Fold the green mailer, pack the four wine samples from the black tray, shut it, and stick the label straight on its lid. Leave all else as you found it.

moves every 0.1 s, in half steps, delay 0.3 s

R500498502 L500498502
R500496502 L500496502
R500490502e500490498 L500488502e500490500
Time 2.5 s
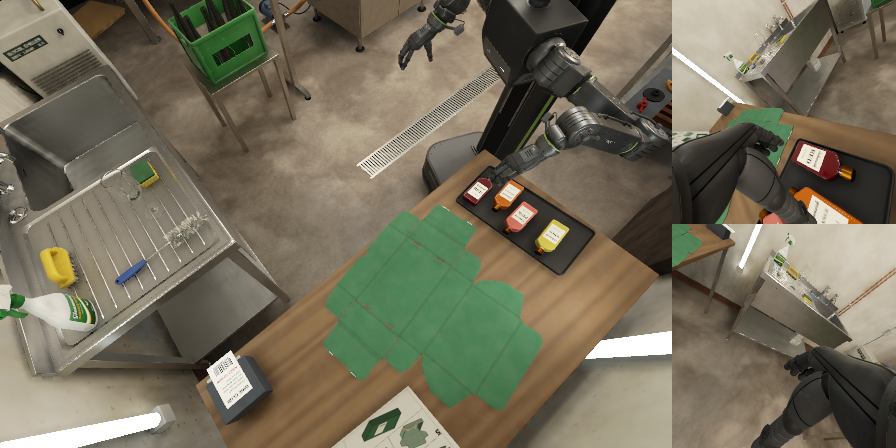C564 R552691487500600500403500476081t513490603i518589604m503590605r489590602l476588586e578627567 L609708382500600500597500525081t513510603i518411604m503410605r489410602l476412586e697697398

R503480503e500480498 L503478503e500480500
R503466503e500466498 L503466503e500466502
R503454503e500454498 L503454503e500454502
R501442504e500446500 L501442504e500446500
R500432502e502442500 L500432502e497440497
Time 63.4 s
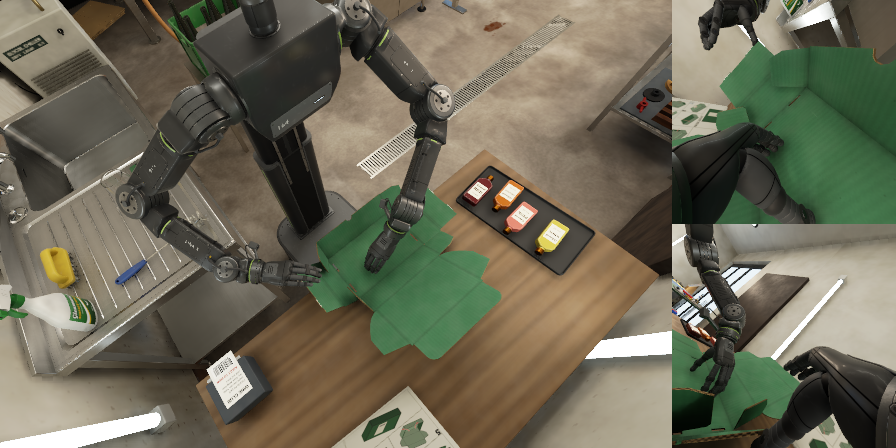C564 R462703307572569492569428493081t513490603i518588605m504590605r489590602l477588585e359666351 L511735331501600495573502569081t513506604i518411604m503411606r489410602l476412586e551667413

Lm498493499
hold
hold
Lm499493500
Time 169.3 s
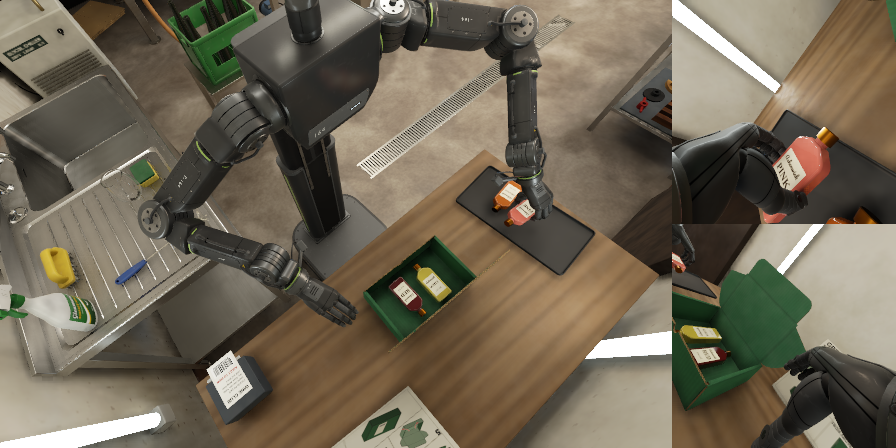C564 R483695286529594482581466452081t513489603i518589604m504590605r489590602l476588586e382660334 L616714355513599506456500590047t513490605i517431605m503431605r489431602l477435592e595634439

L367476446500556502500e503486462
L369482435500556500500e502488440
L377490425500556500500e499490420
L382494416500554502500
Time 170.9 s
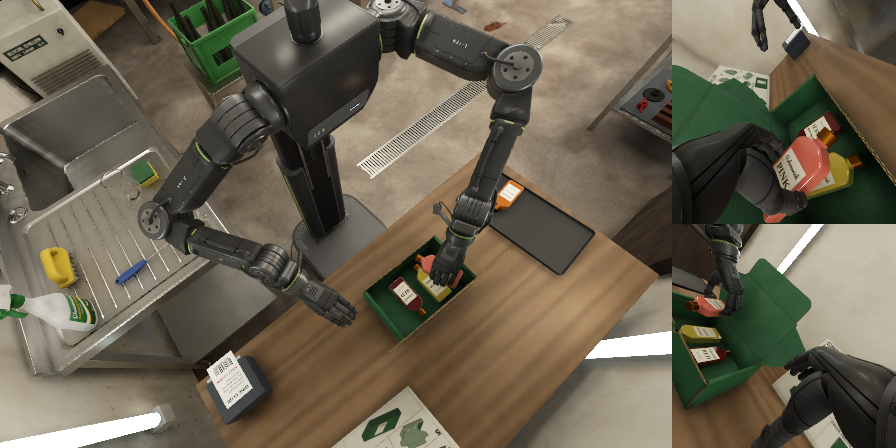C564 R483695286529594483581466452081t513489603i518589604m504590605r489590602l476588586e382661334 L546709307512599492563499577047t513490604i517431605m503431605r489431602l477435592e580629388

L455498466
L478498485498512500500
hold
hold
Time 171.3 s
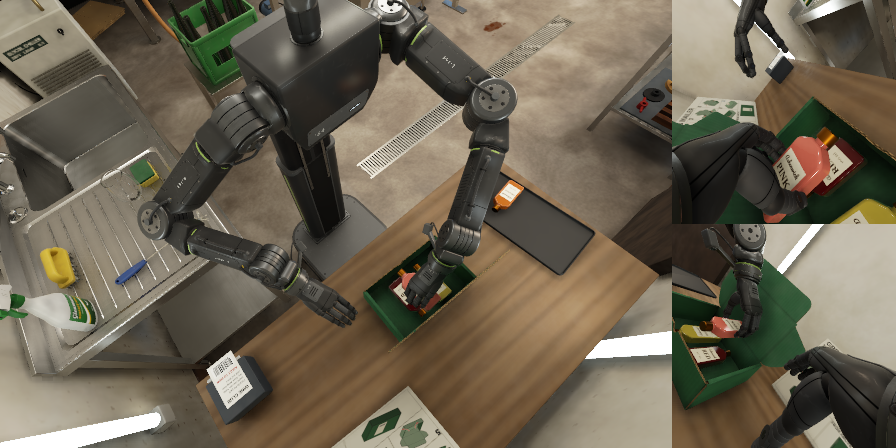C564 R483695286529594483581466452081t513489603i518589604m504590605r489590602l476588586e382661334 L533709295508599490579500561047t513490604i517431605m503431605r489431602l477435592e570638379

hold
Lt499476496r500503500
L499504504
L499536504e486520495
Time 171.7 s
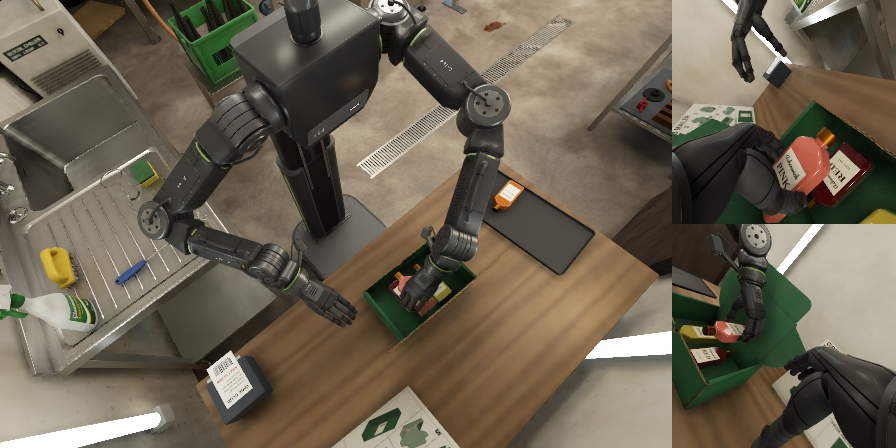C564 R483695286529594483581466452081t513489603i518589604m504590605r489590602l476588586e382661334 L532709295508599489580500560047t513490604i517431605m503431605r489431602l477435592e569639379

L499572504e471546493
L501592504
L501590504
L501570504
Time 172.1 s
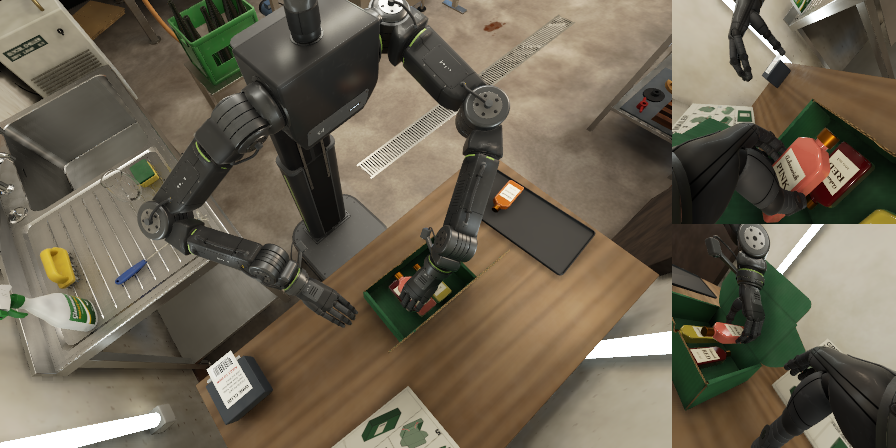C564 R483695286529594483581466452081t513489603i518589604m504590605r489590602l476588586e382661334 L532713295508599489580500560047t512490605i517431605m503431605r489430602l477435592e567642378

L499546504
L499524504
hold
hold
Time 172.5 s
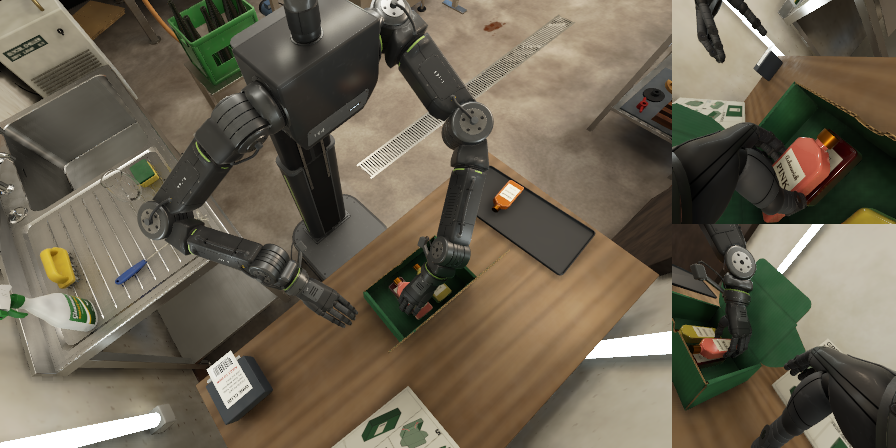C564 R483695286529594483581466452081t513489603i518589604m504590605r489590602l476588586e382661334 L532726295508599489580500560047t512490605i517431605m503431605r489430602l477435592e562651378

Lt502476495i501513498
hold
hold
L500498502
hold
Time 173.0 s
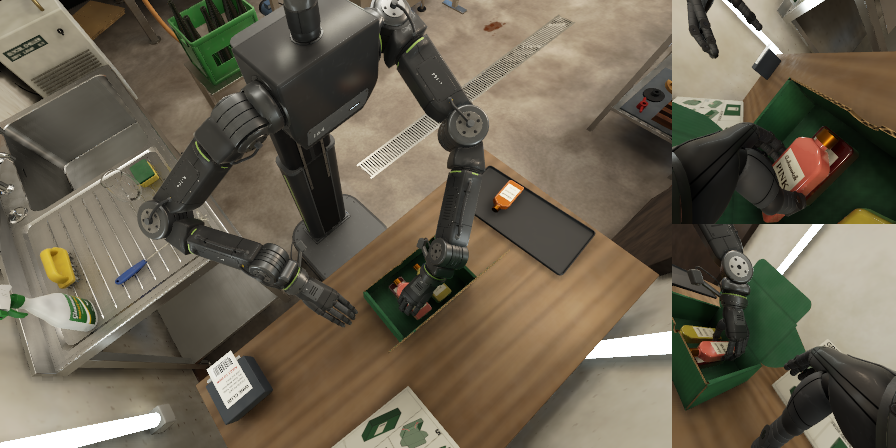C564 R483695286529594483581466452081t513489603i518589604m504590605r489590602l476588586e383661334 L532727295508599489580500560047t512490604i518432605m503431605r489430602l477435592e561651378

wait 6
Lt501483498i499509499m500505499r500503500
Lt500495500i500503500m500501500r500501500
Lt500501500i500499500m500499500r500499500l500499500
Lt500501500i500499500m500498500r500498500l500498500
Lt500501500i500498500m500498500r500497500l500497500
Lt500502500i500498500m500497500r500497500l500497500
Lt500506500i500494500m500494500r500494500l500492500
Lt500507500i500493500m500494500r500494500l500490499
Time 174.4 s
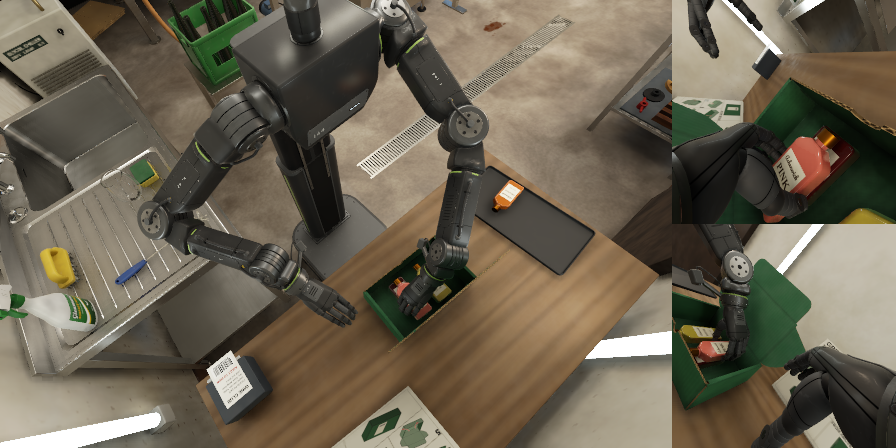C564 R483695286529594483581466452081t513489603i518589604m504590605r489590602l476588586e383661334 L532727295508599489580500560052t512493604i518429605m503428605r489427602l477432592e561651378

Lt500505500
Lt500502500l500496499
hold
Lt500499500
L501496504
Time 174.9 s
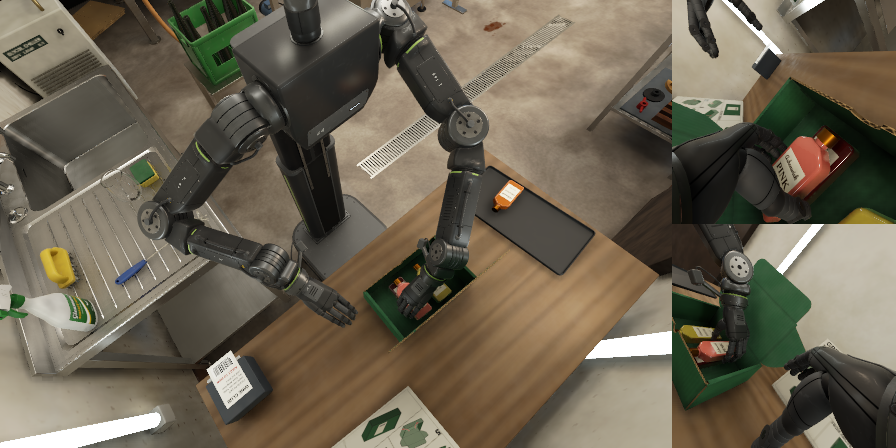C564 R483695286529594483581466452081t513489603i518589604m504590605r489590602l476588586e382661334 L532727295508599489580500560065t512500605i518422605m503422605r489422602l477423591e561651378

L499488504
L499472504500498500500
L499440504500488500500
L504414507500476500500
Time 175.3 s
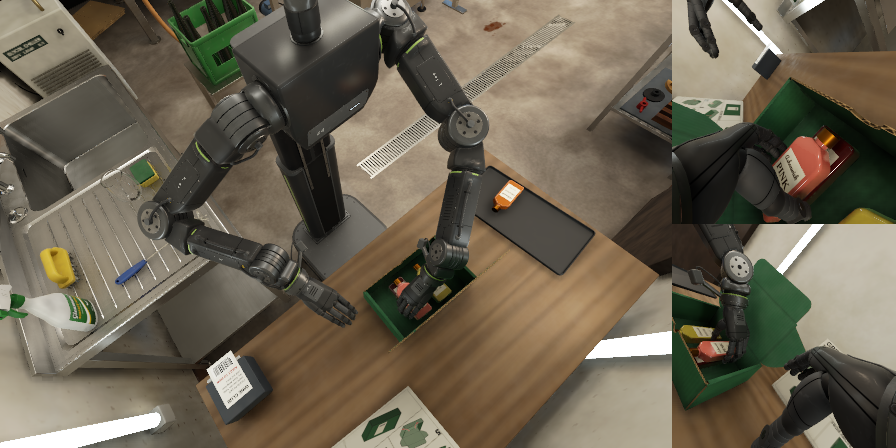C564 R483695286529594483581466452081t513489603i518589604m504590605r489590602l476588586e383661334 L532726295508599489580500560064t512499604i518422605m503422605r489422602l476421590e561651378

L517406520500462500500e561390512
L535418541500454500500e566388525
L556444569500448500500e574414552
L574468591500446502500e581452579
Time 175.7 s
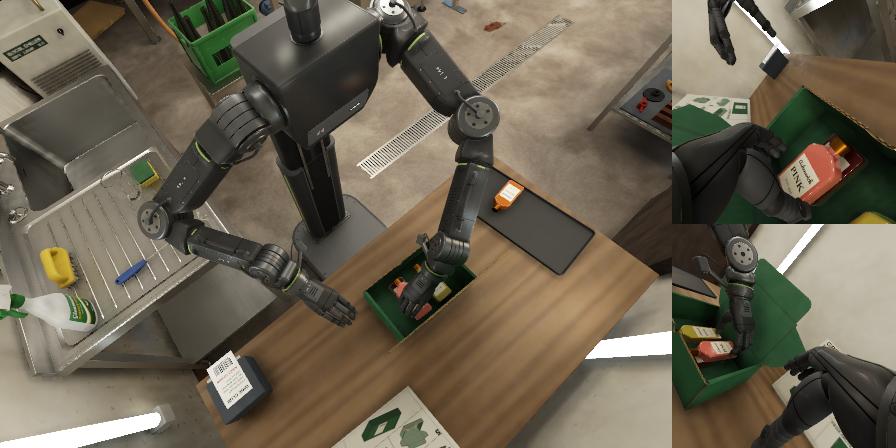C564 R483695286529594483581466452081t513489603i518589604m504590605r489590602l476588586e382661334 L533716295510599490574500567064t512499604i518422605m503422605r489422602l476421590e568641378

L585484605500446502500e582486599
L591494610499444502500e577508613
L595496609499444502500
L595498611498444500500
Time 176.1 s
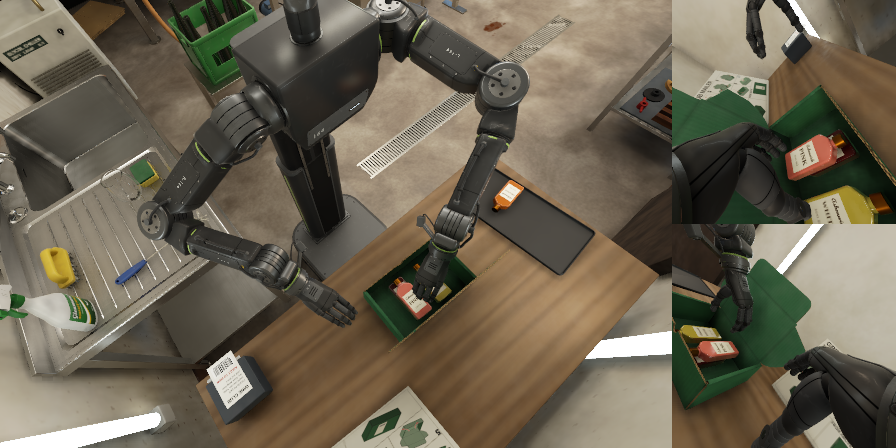C564 R483695286529594483581466452081t513489603i518589604m504590605r489590602l476588586e382661334 L543709307513599493553499585064t512499604i518422605m503422605r489422602l476421590e580630388

L597498610500444500500
L597500610500446500500
L598502608500446500500
L600504605500446500500e521504612
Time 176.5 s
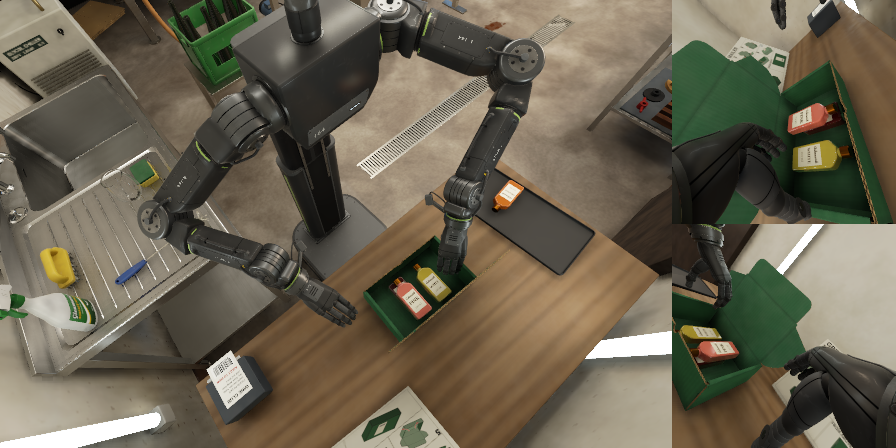C564 R483695286529594483581466452081t513489603i518589604m504590605r489590602l476588586e382660334 L558709323513599496526500597064t512499604i518422605m503422605r489422602l476421590e591634408

L604510604502446500500
L605512600502444500500
L606516597502444500500
L608518595500446500500
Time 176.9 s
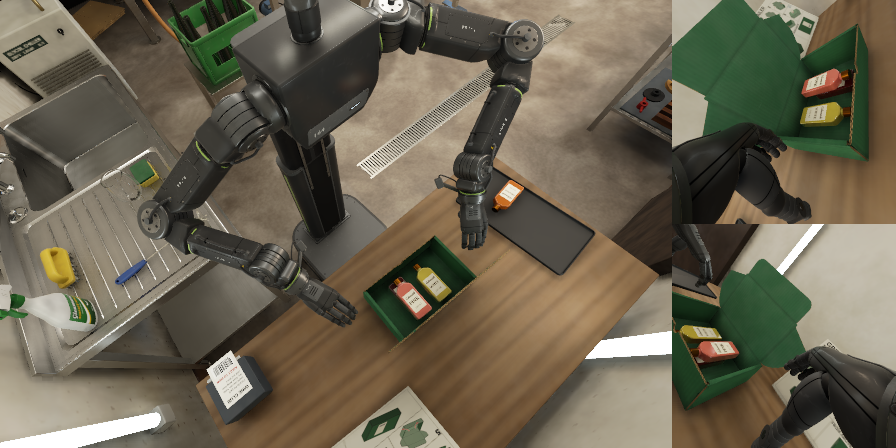C564 R483695286529594483581466452081t513489603i518589604m504590605r489590602l476588586e382660334 L576710342514599501493500600064t512499604i518422605m503422605r489422602l476421590e595635427

L610520597500446500500
L610520595500446498500e493496574
L610520597501446498500
L610518595501446498500
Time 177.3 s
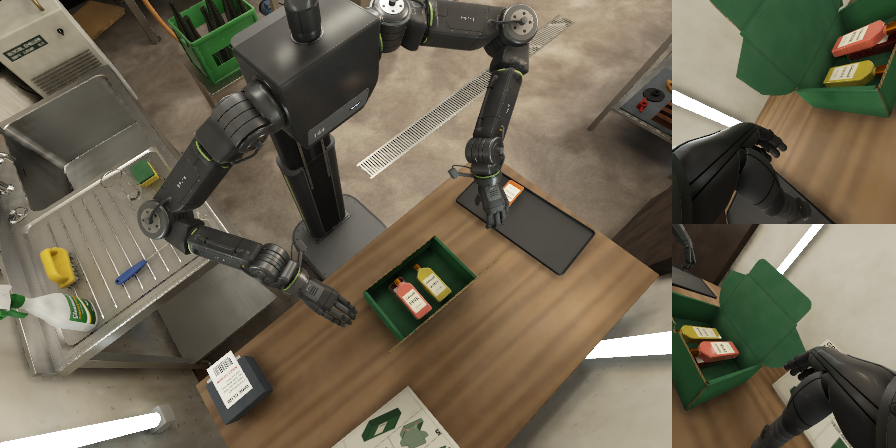C564 R483695286529594483581466452081t513489603i518589604m504590605r489590602l476588586e382660334 L591712354512599504468500595064t512499604i518422605m503422605r489422602l476421590e595636441

L608518595502446500500
L602518590500448500500
L576512568500460498500
L546508544
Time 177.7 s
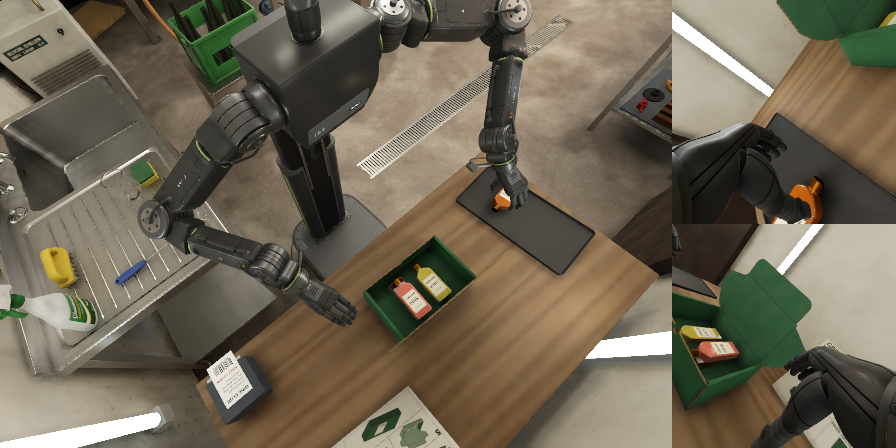C564 R483695286529594483581466452081t513489603i518589604m504590605r489590602l476588586e383660334 L608716369511599508442500581064t512499604i518422605m503422605r489422602l476421590e594636451

L521502519500488498500
hold
hold
hold
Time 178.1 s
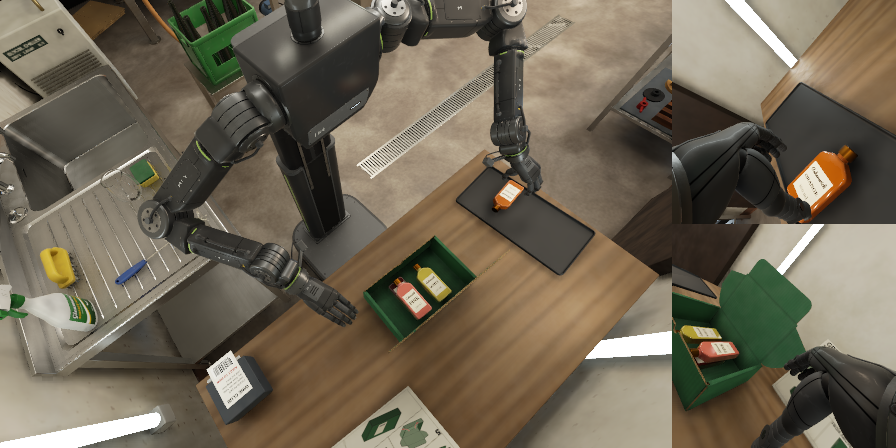C564 R483695286529594482581466452081t513489603i518589604m504590605r489590602l476588586e383660334 L618717377510599510429500570064t512499604i518422605m503422605r489422602l476421590e593636455

hold
hold
hold
L496498501
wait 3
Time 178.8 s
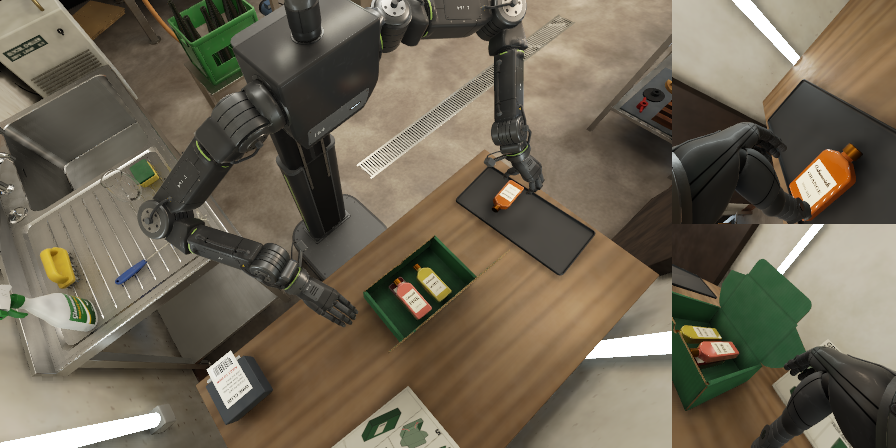C564 R483695286529594482581466452081t513489603i518589604m504590605r489590602l476588586e383660334 L618717377510599510428500569064t512499604i518422605m503422605r489422602l476421590e593636455

L492532500t500502500i499499500m500498500r500499500l500499499
L487564497t500497500i499504500m500503500r500503500l500507502e503526468
L487584497500498500500t500495500i500506500m500505500r500505500l500510502
L491578498r500505500l500509501
L496558499t500495500i500506500m500505500r500505500l500505500
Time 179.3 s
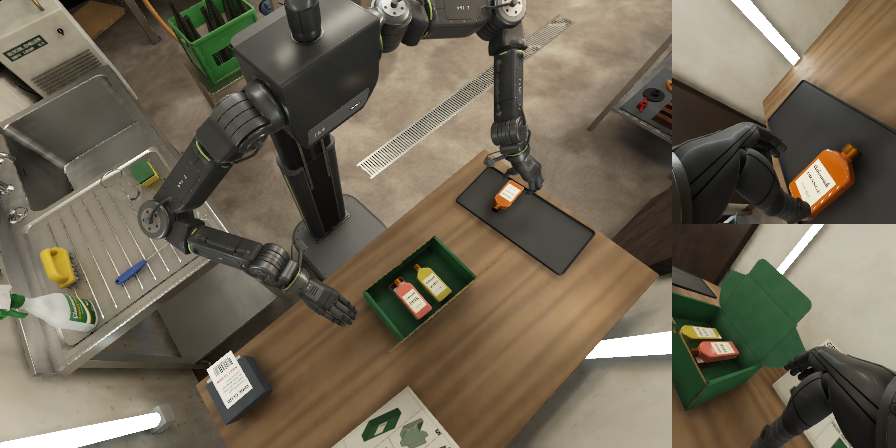C564 R483695286529594482581466452081t513489603i518589604m504590605r489590602l476588586e383660334 L618721377510599510428500569065t512499604i517422605m503422605r489422602l477422590e593637454

L496534501500500500500t500495500i500506500m500505500r500505500l500504500
L499516502i500505500m500505500r500505500l500506500
Lt500501500i500501500m500505500r500505500
Lt500499500m499500500r500503500l501500500
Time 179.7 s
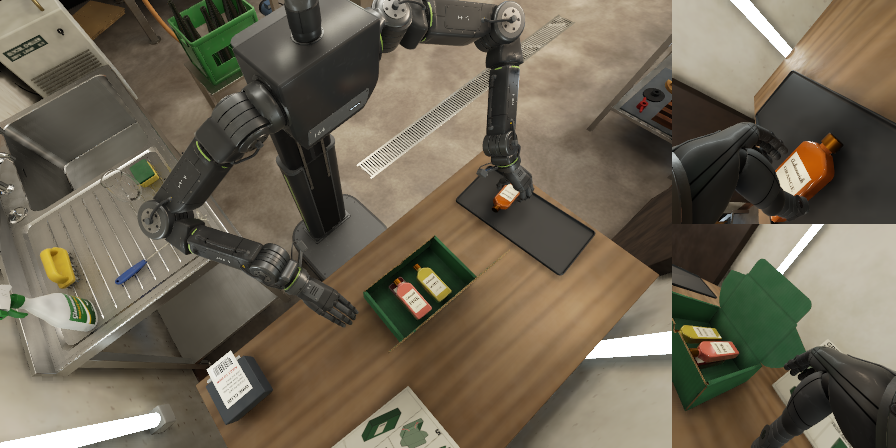C564 R483695286529594483581466452081t513489603i518589604m504590605r489590602l476588586e383661334 L617732377510599510427500569051t512493604i518430605m503429605r489429602l477432592e592642449

Lt501489500i500505500m500501500r500501500l500498500
Lt501479497i500509499m500503499r500501500
Lt502475496i500512499m500506499r501502500
hold
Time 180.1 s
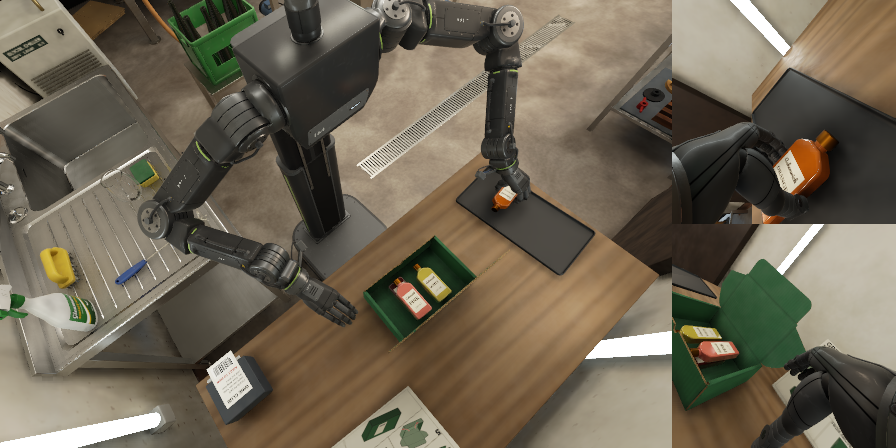C564 R483695286529594482581466452081t513489603i518589604m504590605r489590602l476588586e383661334 L617732377510599510427500569049t512493605i518431605m503431605r489432602l477435592e592642449

Lt501476496i499514498m500508499l500502500
Lr500503500
hold
Li500514498
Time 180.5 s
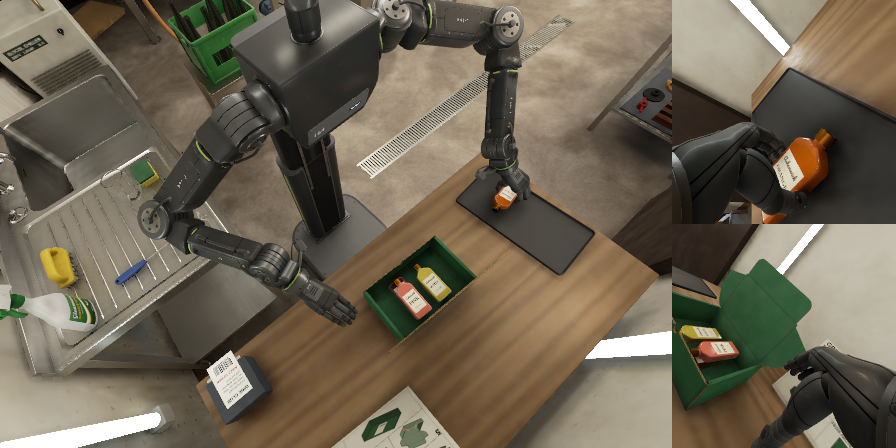C564 R483695286529594482581466452081t513489603i518589604m504590605r489590602l476588586e383661334 L617732377510599510427500569047t513491605i517432605m503431605r489431602l477436592e592642449

hold
L498492500500502500500
L498460500500516500500
L496424499500532500500
L488402495500546500500
L478400485500552500500
L457420469500554500500
L441440451500554500500e507468494
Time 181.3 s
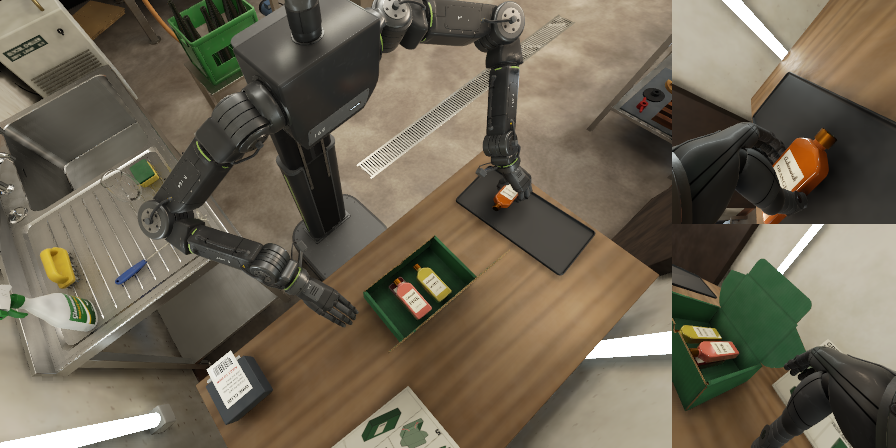C564 R483695286529594483581466452081t513489603i518589604m504590605r489590602l476588586e382660334 L617726376510599509434500575047t513491605i518432605m503431605r489431602l477436592e593638453

L422462435500556500500e511478470
L412476425500556500500
L404484421500556500500t500476495
L402486421498554500500
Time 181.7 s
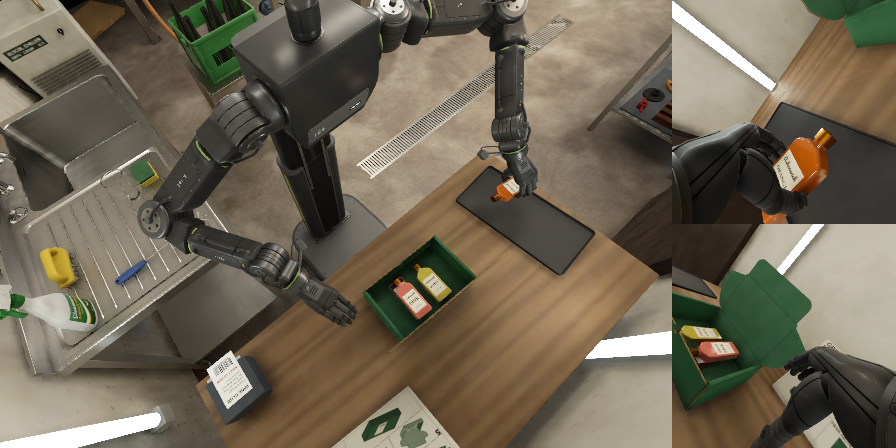C564 R483695286529594482581466452081t513489603i518589604m504590605r489590602l476588586e383660334 L609713370513599506462500592047t513491605i518432605m503431605r489431602l477436592e593632454

L402486419499554502500
L402488421500554502500
L402488419500554502500e508484407
L402488419500554500500
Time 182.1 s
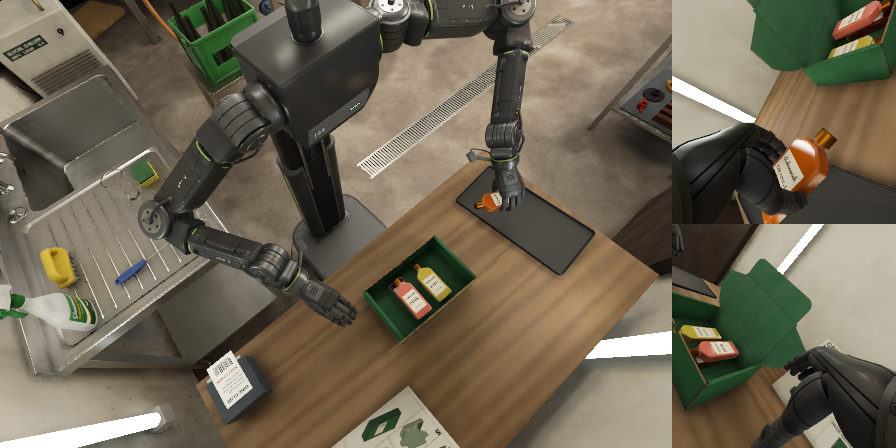C564 R483695286529594482581466452081t513489603i518589604m504590605r489590602l476588586e383661334 L594711358514599501490500600047t513491604i518432605m503431605r489431602l477436592e595631446

L403488417498554500500
L407490416498554500500
L413492412500554500500
L417492407500554500500
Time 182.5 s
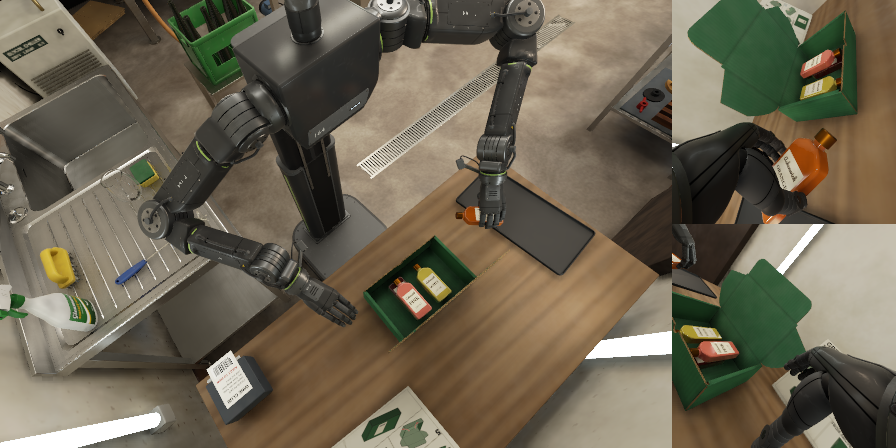C564 R483695286529594482581466452081t513489603i518589604m504590605r489590602l476588586e383661334 L581710346514599498516499599047t513491604i518432605m503431605r489431602l477436592e596629431

L421494404500554500500e467480374
L424496401500554500500
L424496401498554500500t499477496m501508498
L422496402498554500500
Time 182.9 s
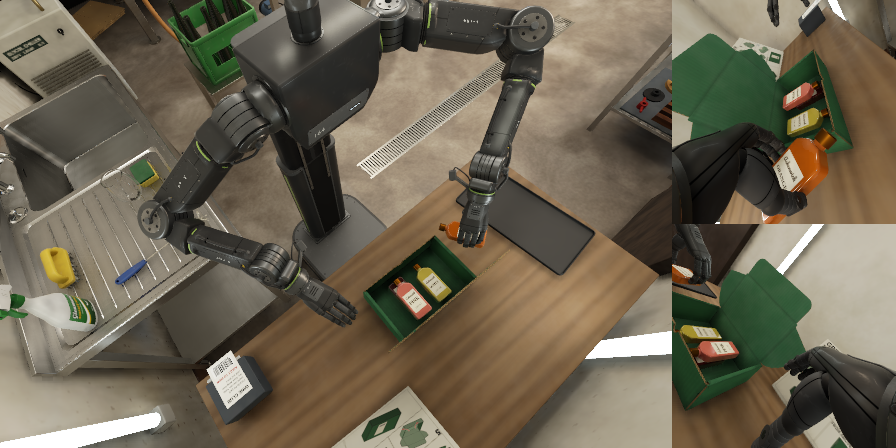C564 R483695286529594482581466452081t513489603i518589604m504590605r489590602l476588586e383661334 L566709330513599494547499588047t513491604i518432605m503431605r489431602l477436592e593624412

L426496407499552502500
L432496416499548502500
L453498442499534502500
L472498468498520500500
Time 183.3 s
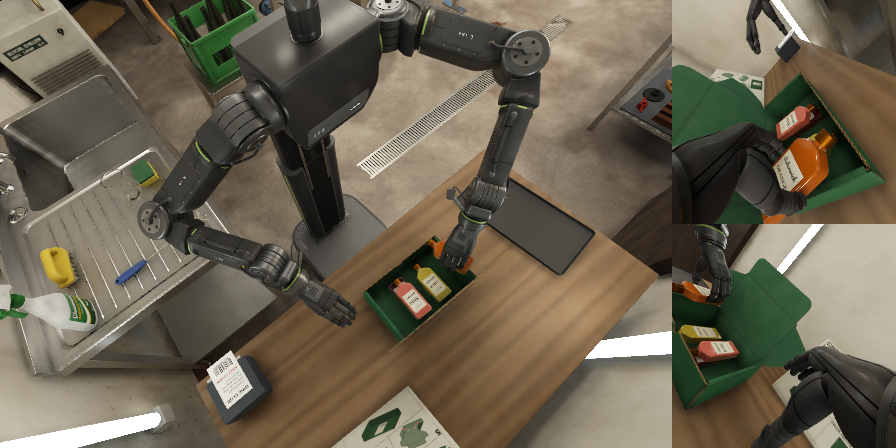C564 R483695286529594483581466452081t513489603i518589604m504590605r489590602l476588586e382660334 L556709316511599492568499574047t512491604i518432605m503431605r489431602l477436592e586631397

hold
hold
Lt501476496m500507499
L501498504498500500500
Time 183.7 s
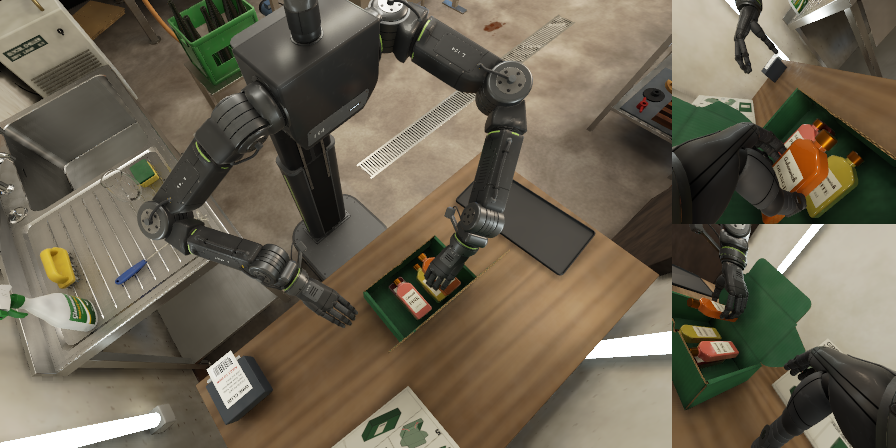C564 R483695286529594483581466452081t513489603i518589604m504590605r489590602l476588586e382660334 L548709307509599490580499560047t511491604i518432605m504431605r489431602l477436592e580637390

hold
hold
L499536504e490520492
L499572504
L499596504
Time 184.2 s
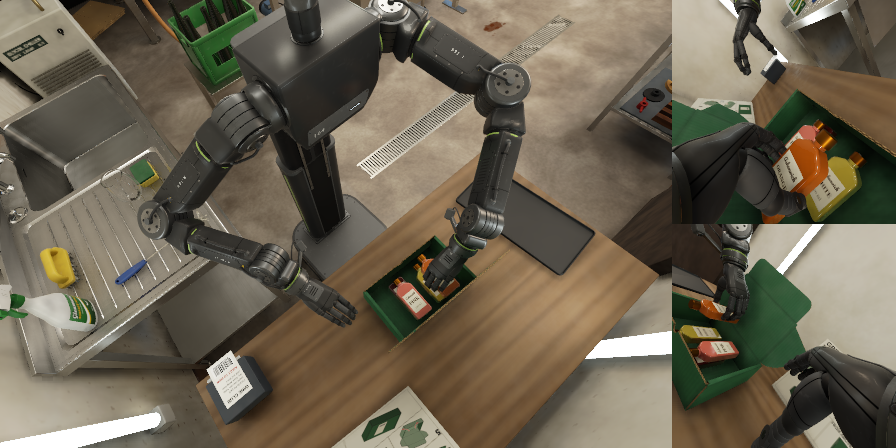C564 R483695286529594483581466452081t513489603i518589604m504590605r489590602l476588586e382660334 L548709307508599489580500560047t512491604i518432605m503431605r489431602l477436592e580637391

L500592502
L500570502t502476496
L499546504
L499524504
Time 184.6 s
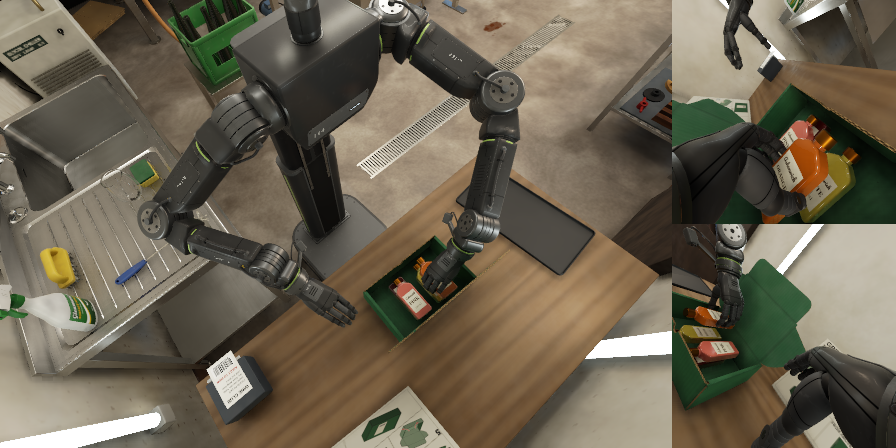C564 R483695286529594483581466452081t513489603i518589604m504590605r489590602l476588586e382661334 L548719307508599489580500560047t512491604i518432605m503431605r489431602l477436592e577645389

hold
hold
hold
hold
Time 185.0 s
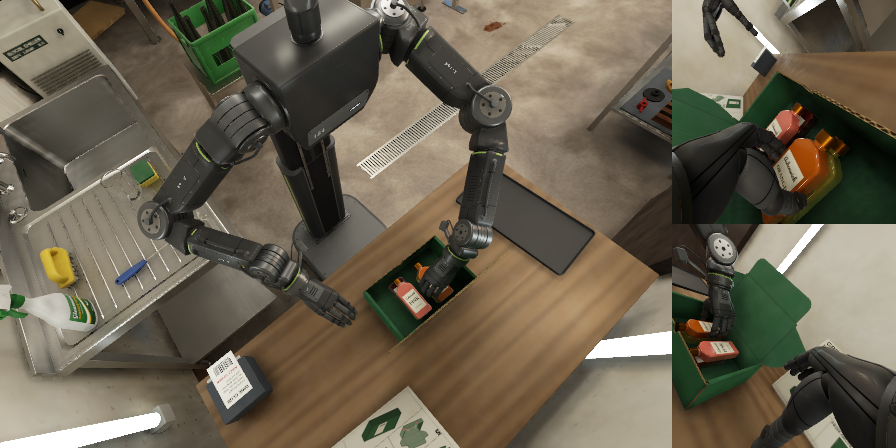C564 R483695286529594483581466452081t513489603i518589604m504590605r489590602l476588586e382661334 L548727307508599489580500560047t512491604i518432605m503431605r489431602l477436592e575649389

L500498502
hold
hold
hold
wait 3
